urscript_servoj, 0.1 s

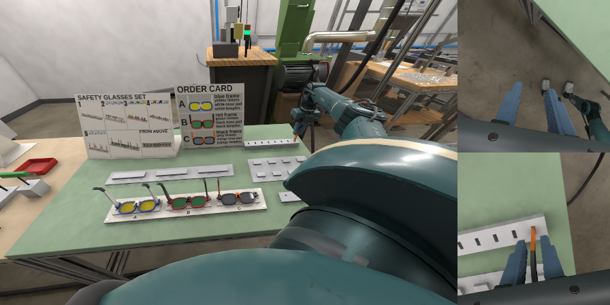R joints 58 73 -55 35 -97 85 -6, 364 -729 87, 3 1 -100, -57 -82 -2, 20. L joints 94 62 -100 100 -89 83 -147, 461 324 131, 0 0 -100, -9 -100 0, 32. Torso joints 470. Base. Head -40 42. Camera 94 -53 525, 57 -47 -67, -64 -77 0
servoj([1.0165, 1.2820, -0.9550, 0.6144, -1.6968, 1.4777, -0.1091]) # right
rq_move(209) # right
servoj([1.6402, 1.0805, -1.7426, 1.7482, -1.5569, 1.4504, -2.5659]) # left
rq_move(180) # left
set_torso([0.470])
set_base([0.000, 0.000, 0.0000])
set_head([-0.6907, 0.7336])

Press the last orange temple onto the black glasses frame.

servoj([1.0094, 1.2861, -0.9548, 0.6249, -1.6913, 1.4741, -0.1029]) # right
set_base([0.000, 0.000, -0.0002])
